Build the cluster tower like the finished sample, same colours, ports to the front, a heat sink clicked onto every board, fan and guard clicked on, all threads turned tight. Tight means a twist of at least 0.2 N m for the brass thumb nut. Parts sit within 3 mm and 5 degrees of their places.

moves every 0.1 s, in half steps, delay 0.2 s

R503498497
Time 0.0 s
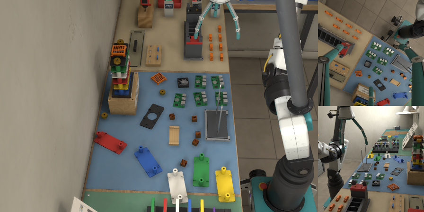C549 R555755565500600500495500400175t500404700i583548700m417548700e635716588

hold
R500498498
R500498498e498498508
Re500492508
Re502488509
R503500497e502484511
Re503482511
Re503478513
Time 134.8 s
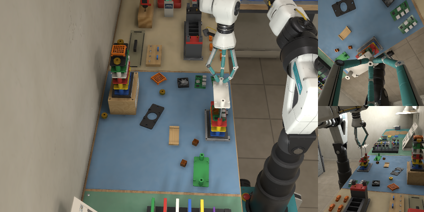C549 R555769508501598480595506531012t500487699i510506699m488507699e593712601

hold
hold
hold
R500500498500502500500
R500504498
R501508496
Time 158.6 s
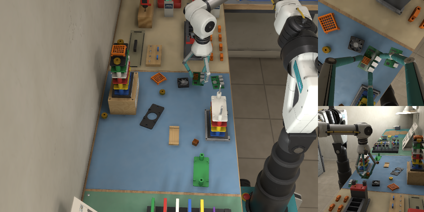C549 R539805548500600500599500488057t500468698i532516699m467516699e608720604

R499404403500496500500e425456480
R505406402e425450478
R513408402500496500500e428446474
R522410400e429450470
R530412400e430446465
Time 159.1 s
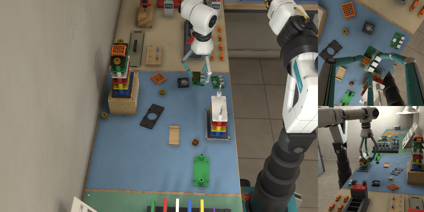C549 R538785528500600501600500490057t500468698i532516699m467516699e590712600

R539416400498498500500e435446462
R548424403498496500500e440442457
R557434407
R562454414
R561476424
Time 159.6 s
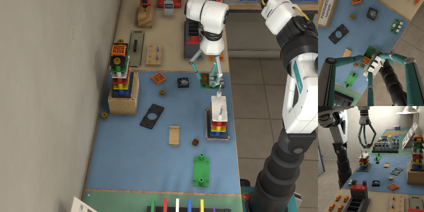C549 R544767507499600500600501493057t500468698i532516699m467516699e573699592

R550514444i489498498
R538548464
R521576480
R510584492e485538501
R505578497e491536504
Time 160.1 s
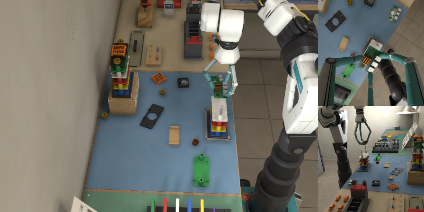C549 R555768494500600500600500493057t500468698i532516699m467516699e561691582

R502562499500498500500
R503538497
hold
hold
hold
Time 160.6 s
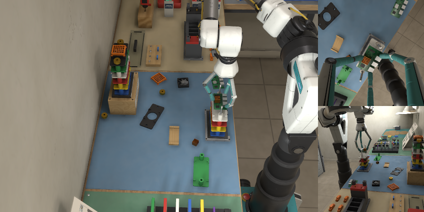C549 R555782494500600500600500494057t500468698i532516699m467516699e557698581

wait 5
R502512499
R502526499
R502538499m512498498
R501538496
R503532497
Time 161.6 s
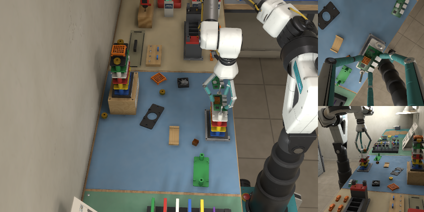C549 R556784494500600500600500494057t500468698i532516699m467516699e556699581

R503522497m512497498
R502512499i488498498
hold
hold
hold
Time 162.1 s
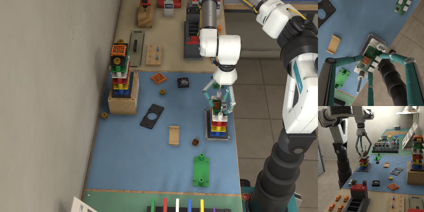C549 R555791494500600500600500494057t500468698i533516699m468517699e555703580

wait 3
Rt500501500i494499499m506498499
Rt500499500i500500501m500500501
Ri501501500m499501500
Rt500498500i501501500m499501500
Rt500498500i501501499m499501499
Rt500497500i502501500m498501500
Rt500493501i504503500m496503500
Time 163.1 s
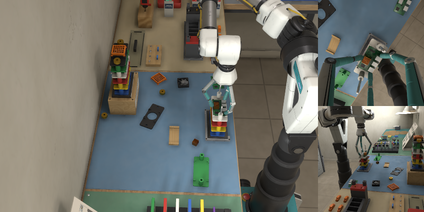C549 R555791494500600500600500494060t500467698i534517699m466517699e555703581

Rt500493501i503503501m498503501
Rt500495501i501503501
Rt500497500
hold
Rt500499500
hold
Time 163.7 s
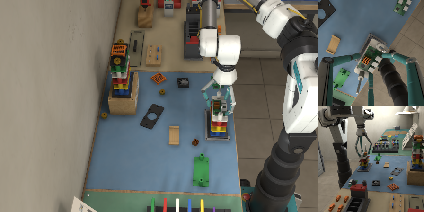C549 R555791494500600500600500494073t500457699i538521700m463521700e555703581

hold
R503480497
R503458497
R503424497e528462513
R499402498t500503501i497499500m503499500e534454514
R482394500500498502500t500508501i492496500m508496500e539454518
R461402499498496501500t500512500i489494500m511494500
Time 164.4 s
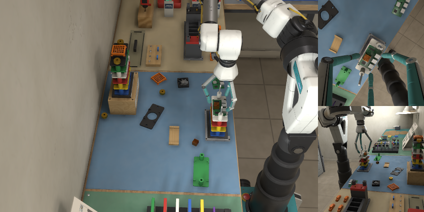C549 R555783494500600500600500494073t500457699i537521700m463521700e556700581

R426438499496494499500t500513500i489493500m511494500
R401476494496492499500t500513500i489493500m511494500
R384514486494488501500t500507498i491495497m509495497
R387538475493486502500t500502500i498499500m502499500e469530484
R401556460491484504500t500504499i496498499m504498499e461534476
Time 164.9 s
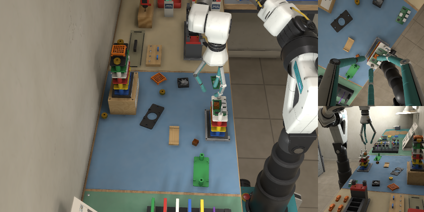C549 R542769494500600497600500498035t500476700i521512700m479512700e560694582

R419568445491484504500t500513497i486492496m514492496e454534470
R443578431489484503500t500503499i497498499m503498499e449540463
R466584420489484503500t500495502i505503502m495503502e447540456
R493584412488484505500m491505503
R516584407490484506500
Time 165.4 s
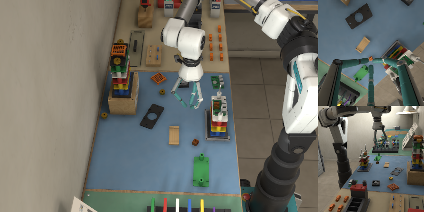C549 R523782484500600491600501509017t500484698i512507697m488507697e550701576

R535578408490486506500t500499500
R547576408491486504500
R556570415491488504500
R558566421493488502500
R549554440
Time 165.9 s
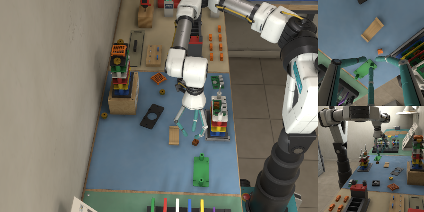C549 R527800464498599484598505520030t500478700i518511699m481511699e537709563

R537542458498496501500e479522468
R522524477
hold
hold
hold
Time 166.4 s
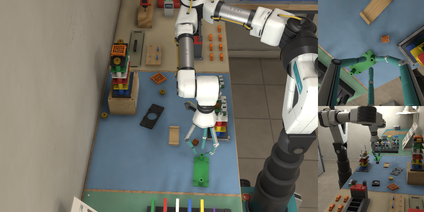C549 R535810454498598481597507524030t500478700i518511699m481511699e530716553

R502512500
R502524499
R502534499
R502532499498498500500
R502522499
hold
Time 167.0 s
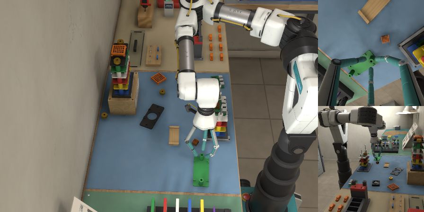C549 R535813454498598481597507524030t500478700i518511699m481511699e530718552

R502502499500500500500
hold
Rt500505500i496498500m504498500
hold
Rt500505500i496498500m504498500
Rt500505500i496498500m504498500
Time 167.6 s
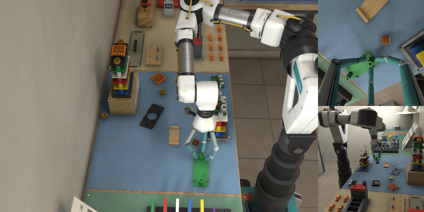C549 R536817454498598480597507525028t500480700i518510699m482510699e530720553

Ri497498500m504498500
Rt500504499i496497499m504497499
Rt500508497i491495497m509494497
Rt500505498i495497498m506496498
Rt500505498i494496497m506496497
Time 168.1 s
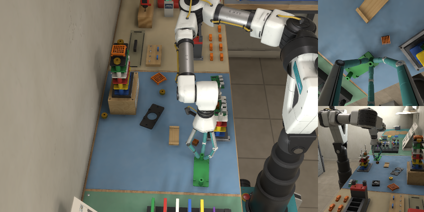C549 R536816454498598480597507525015t500486700i512507699m488508699e530720553

Rm507495497
Rt500506498i494496498
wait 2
R500478498
R500458502
R494428517
R490410535e531444549
